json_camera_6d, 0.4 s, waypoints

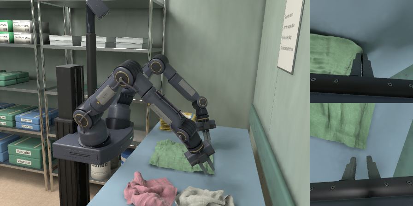R 228 282 1090, 47 80 38, 85 -52 2, 23. L 289 219 1393, 18 97 -15, 98 -17 10, 2. Base. Camera 1409, 3 -97 -24
{"right": {"position": [0.228, 0.282, 1.090], "rotation": [-0.214, -0.311, 0.926, 0.854, -0.520, 0.023], "gripper": 0.023}, "left": {"position": [0.289, 0.219, 1.393], "rotation": [-0.075, 0.163, 0.984, 0.980, -0.169, 0.103], "gripper": 0.002}, "base": [0.000, 0.000, 0.000]}

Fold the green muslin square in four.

{"right": {"position": [0.230, 0.272, 1.091], "rotation": [0.061, -0.368, 0.928, 0.920, -0.340, -0.195], "gripper": 0.026}, "left": {"position": [0.289, 0.219, 1.393], "rotation": [-0.076, 0.163, 0.984, 0.980, -0.169, 0.104], "gripper": 0.003}, "base": [0.000, 0.000, 0.000]}
